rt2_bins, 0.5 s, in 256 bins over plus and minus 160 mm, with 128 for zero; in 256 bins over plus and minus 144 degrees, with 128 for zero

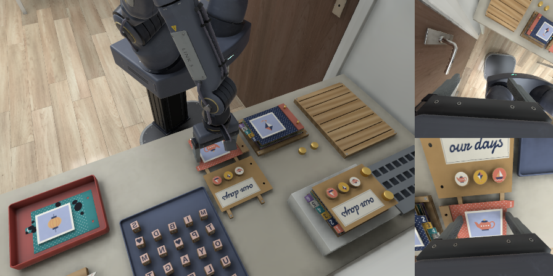R 395 -248 22, 0 0 -100, -35 -94 0, 98. L 273 269 355, 0 0 -100, 0 -100 0, 110. Base. Camera 677 -570 668, -41 42 -81, 71 70 1

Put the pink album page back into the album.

0 128 129 128 128 128 128 77 128 128 128 128 128 128 0 128 128 128
